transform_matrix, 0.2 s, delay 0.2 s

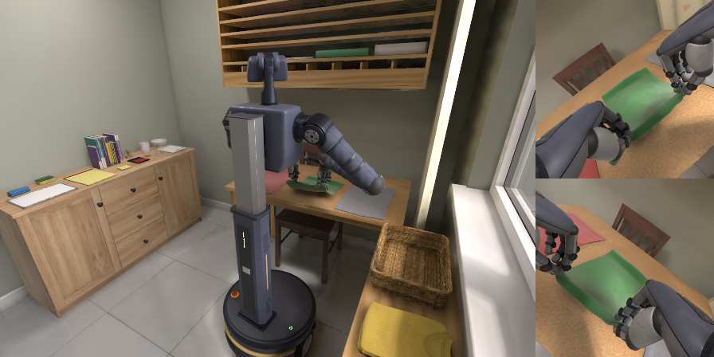R 398 -90 153, -1 16 -99, 96 29 3, 1, tips 16 30 124, 22 46 124, 4 47 125, -12 47 120, -28 49 109. L 365 57 156, 2 -15 -99, -100 8 -3, 0, tips 14 -49 121, 21 -55 125, 4 -62 125, -13 -62 121, -27 -58 109. Base. Camera -924 -710 788, 74 55 -39, 59 -81 -3
right matrix: -0.296 0.955 -0.012 0.398 0.943 0.294 0.156 -0.090 0.152 0.035 -0.988 0.153; gripper: 0.001; thumb: 0.016 0.030 0.124; index: 0.022 0.046 0.124; middle: 0.004 0.047 0.125; ring: -0.012 0.047 0.120; little: -0.028 0.049 0.109
left matrix: -0.085 -0.996 0.021 0.365 -0.985 0.081 -0.155 0.057 0.152 -0.034 -0.988 0.156; gripper: 0.000; thumb: 0.014 -0.049 0.121; index: 0.021 -0.055 0.125; middle: 0.004 -0.062 0.125; ring: -0.013 -0.062 0.121; little: -0.027 -0.058 0.109
base: 0.000 0.000 0.000

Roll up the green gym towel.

right matrix: -0.287 0.956 -0.066 0.363 0.944 0.294 0.152 -0.094 0.165 -0.019 -0.986 0.123; gripper: 0.000; thumb: 0.016 0.048 0.119; index: 0.020 0.038 0.120; middle: 0.005 0.042 0.123
left matrix: -0.078 -0.996 -0.031 0.331 -0.984 0.082 -0.160 0.053 0.162 0.018 -0.987 0.126; thumb: 0.017 -0.056 0.118; index: 0.021 -0.049 0.122; middle: 0.004 -0.060 0.124
